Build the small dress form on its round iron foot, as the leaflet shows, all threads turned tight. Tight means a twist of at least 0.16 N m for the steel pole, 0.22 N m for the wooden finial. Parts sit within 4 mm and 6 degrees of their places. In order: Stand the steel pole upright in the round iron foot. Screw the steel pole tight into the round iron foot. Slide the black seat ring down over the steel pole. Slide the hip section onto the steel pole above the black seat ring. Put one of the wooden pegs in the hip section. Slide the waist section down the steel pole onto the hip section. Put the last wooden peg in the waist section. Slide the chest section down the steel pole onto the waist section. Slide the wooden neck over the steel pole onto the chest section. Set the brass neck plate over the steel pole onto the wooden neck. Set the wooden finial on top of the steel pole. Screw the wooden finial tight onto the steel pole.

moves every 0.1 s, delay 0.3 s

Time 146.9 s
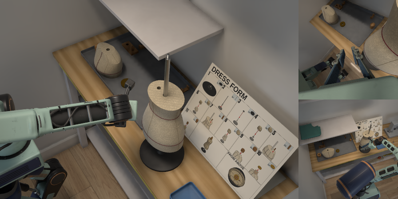C549 R479742443500579561600503496028e408657356

R504518549502500497500e535503522
R506517550503500497500e536506523
R509517550504500497500
R511516550504499497500
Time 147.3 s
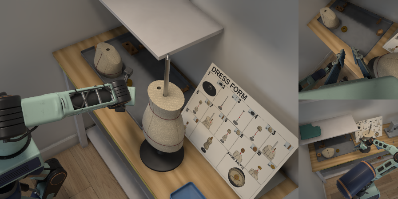C549 R478751465501579562600502496028e421656364

R512514550504499496500
R513513550505499496500
R513513551505499497500
R513513551505498497500
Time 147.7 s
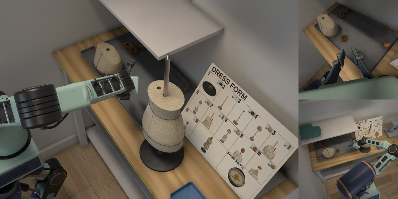C549 R482758487503575566600498498028e438659376

R511512551506497497500
R509511552506497498500
R508510552505497498500
R506509553505497499500
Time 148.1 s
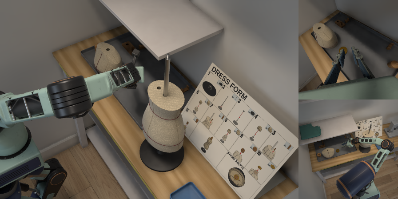C549 R486764509503570571600494501028e452667390

R503508553505496500500e521531533
R501508553505496501500e518532534
R498507554505496501500e515531537
R495506552504495502500e511529537
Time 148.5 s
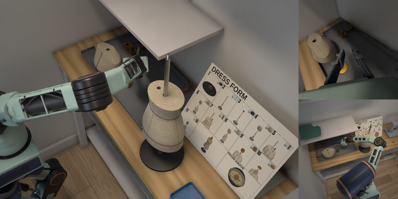C549 R488768532500564577600493506028e463678404

R493504550503495502500e508529537
R493503542503496502500e505525532
R494502531502497502500
R497502517501498501500
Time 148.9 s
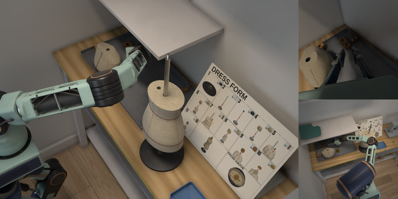C549 R486770555491559580599496514028e469691420

R499501508
R500500503501500500500
hold
hold
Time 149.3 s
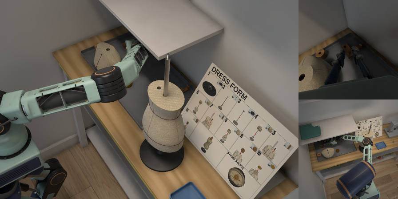C549 R484771566486557581598498518028e470699431

hold
R499507507498499500500
R497515514497499500500
R496520516496498500500
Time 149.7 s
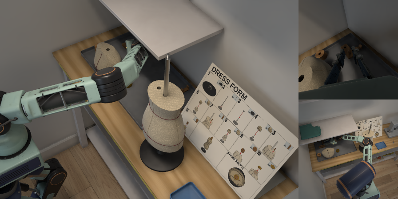C549 R484771567486557581598498518028e470700431

R498519512496498500500
R499516509497499500500
R499512506
R499506502
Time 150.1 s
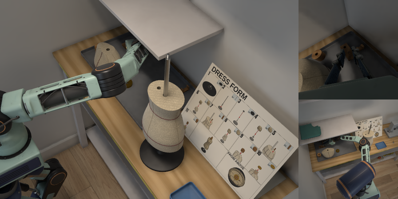C549 R483777572484560578598499521028e470702438

R500502500
hold
R500500500500500500472
hold
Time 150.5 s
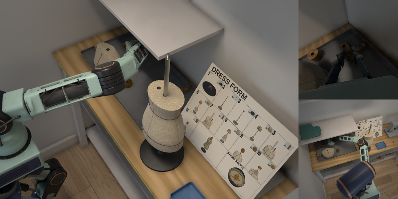C549 R482781574484562577598499521028e469705443

hold
hold
hold
hold
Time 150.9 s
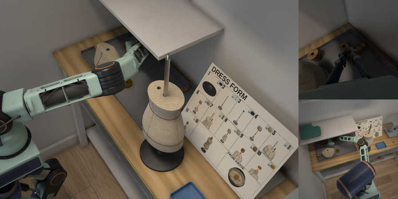C549 R482781574484562577598499521011e469705443

R500499500
R500494500
R500489500
R500488500
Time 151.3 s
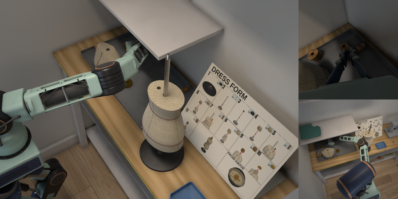C549 R482781574484562577598499521010e469705443

R500491500
R500495500
hold
R500500500
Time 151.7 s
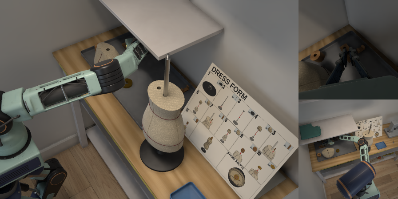C549 R482777574484562577598499521010e468702443

hold
R501499499
R503496492502503500500
R505492484504507499500
R507489475507510499500
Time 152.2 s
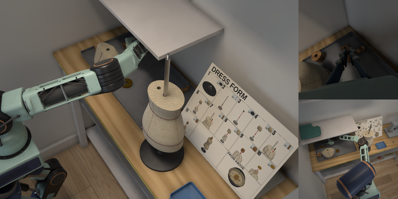C549 R482776574484562577598499521010e468701443

R509489469509512500500
R510490465510514500500
R509490464509515499500
R507489464508516499500
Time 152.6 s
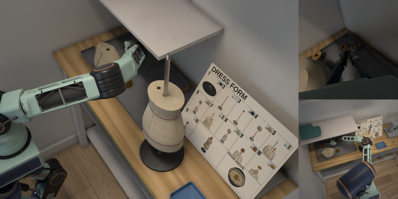C549 R485773566494556583600497509010e470697433

R506488465507516500500e495489467
R504488467506516500500
R501487468504516500500
R498485469502517501500
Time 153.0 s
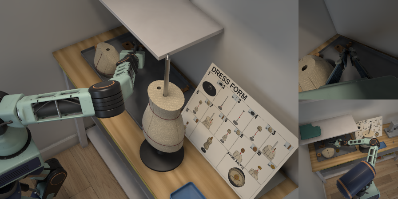C549 R489768549515544588599496485010e470695413

R495484471500518502500
R493484474498518502500
R492484476497518502500
R492483477497518503500
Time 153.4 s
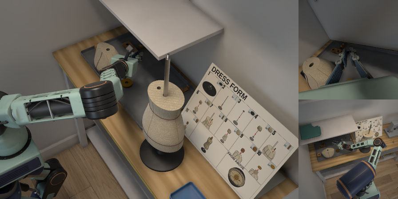C549 R489762535537540584592499461010e467686405

R492482477497518504500
R494482476497517503500
R495481475498517503500
R497481474498518503500
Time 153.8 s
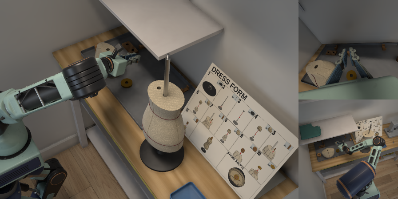C549 R486755524556544570578501438010e458669408

R499480473498518503500
R500480472498518503500
R502478470499519503500
R503478470499518503500
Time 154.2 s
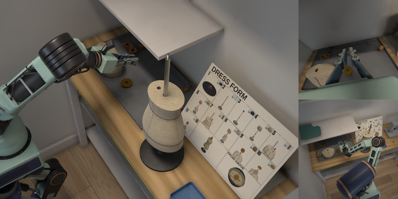C549 R484747512570549553560502420010e447654412

R504477469499518503500
R506476468499518503500e461479499
R507475467499518502500e461482498
R508473466500518502500e461484499
